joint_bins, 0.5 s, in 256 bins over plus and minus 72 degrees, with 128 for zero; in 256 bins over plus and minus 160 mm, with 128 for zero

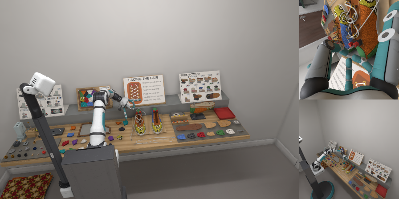R joints 4 49 71 -53 77 9, 681 -241 181, -16 -76 -63, 97 1 -26, 16, tips 0 -16 133, 111 -36 131, 10 12 132, -10 13 132, -111 -36 131. Torso joints 693. Base. Camera -833 -279 1203, 85 -6 -53, -10 -99 -5

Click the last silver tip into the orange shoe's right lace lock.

128 128 128 128 128 128 26 128 128 128 128 128 128 128 128 128 128 128 128 128 128 128 128 128 128 128
